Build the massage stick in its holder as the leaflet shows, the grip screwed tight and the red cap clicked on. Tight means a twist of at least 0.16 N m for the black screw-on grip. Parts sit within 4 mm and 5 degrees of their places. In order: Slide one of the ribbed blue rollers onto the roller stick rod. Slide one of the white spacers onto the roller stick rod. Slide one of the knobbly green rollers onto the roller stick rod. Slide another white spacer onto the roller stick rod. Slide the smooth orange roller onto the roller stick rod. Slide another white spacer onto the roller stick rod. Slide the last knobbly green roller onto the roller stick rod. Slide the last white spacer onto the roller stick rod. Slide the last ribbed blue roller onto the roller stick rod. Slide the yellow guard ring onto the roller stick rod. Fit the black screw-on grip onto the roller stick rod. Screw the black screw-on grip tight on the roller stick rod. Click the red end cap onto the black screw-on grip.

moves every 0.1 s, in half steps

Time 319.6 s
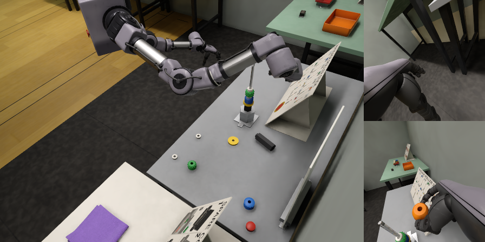C546 R575659459474577558595508531024t514517624i522567626m505544563r488543556l472540551e491650440 L528773642500600500407500463096t515512623i526395624m505394625r484394622l460398603e434701602

R447482563502448500500
R457486554502468500500
R470488541500484502500
R483494521
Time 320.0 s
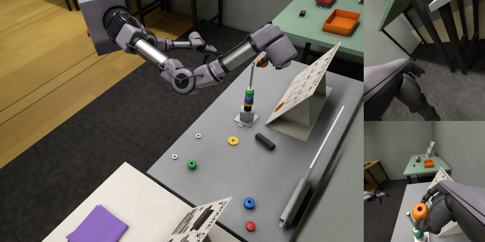C546 R565656470460577550584508554024t514517624i522567626m505544563r488543556l472540551e492651441 L527773642500600500407500463096t515512623i526395624m505394625r484394622l460398603e434701602

R494496508
hold
R500500500
hold
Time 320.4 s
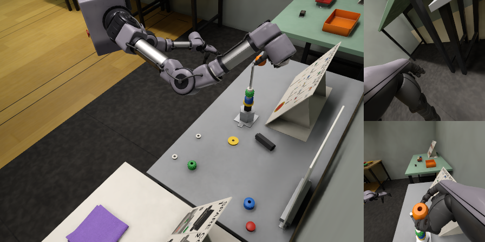C546 R565655471459577549583509555024t514517624i522567626m505544563r488543556l472540551e491651441 L528773642500600500407500463096t515512623i526395624m505394625r484394622l460398603e434701602

hold
hold
R492500510
R485502521
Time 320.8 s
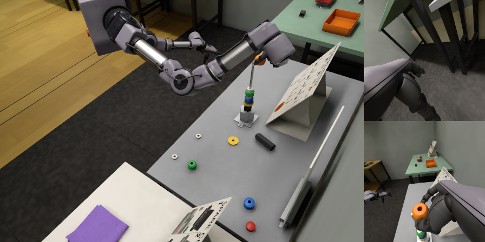C546 R563656472459577549583509555024t514517624i522567626m505544563r488543556l472540551e491651440 L528773642500600500407500463096t515512623i526395624m505394625r484394622l460398603e434701602

R481504527
R481502525
R485502519
R491504512
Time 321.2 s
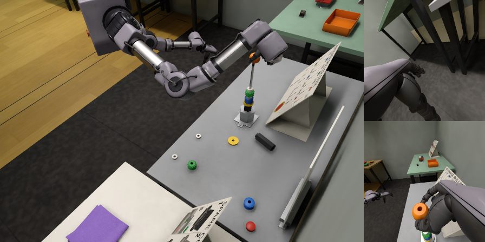C546 R560656477459577549583509555024t514517624i522567626m505544563r488543556l472540551e486651436 L527773642500600500407500463096t515512623i526395624m505394625r484394622l460398603e434701602

R496506506
R498506502
R500506500
R502508500
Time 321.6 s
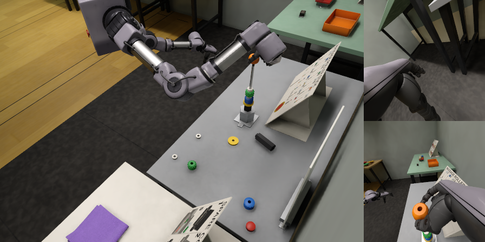C546 R560658478459577549583509555024t514517624i522567626m505544563r488543556l472540551e485652435 L528773642500600500407500463096t515512623i526395624m505394625r484394622l460398603e434701602

R502510500
R500508500
hold
hold
R500500500
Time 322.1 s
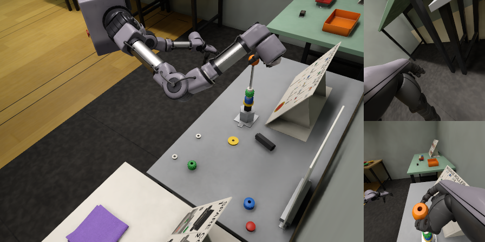C546 R560659478459577550583509555024t514517624i522567626m505544563r488543556l472540551e484652435 L528773642500600500407500463096t515512623i526395624m505394625r484394622l460398603e434701602

hold
R500504500
R500524500
R500548500
R500572500
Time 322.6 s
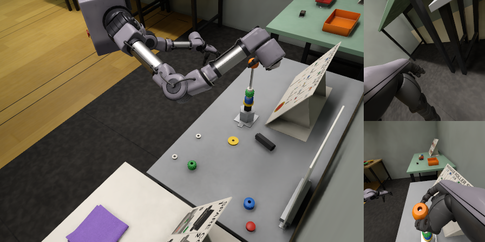C546 R560665478459577549583509555024t514517624i522567626m505544563r488543556l472540551e483653434 L528773642500600500407500463096t515512623i526395624m505394625r484394622l460398603e434701602

R500588500
R500594500
R500594500
R498574500
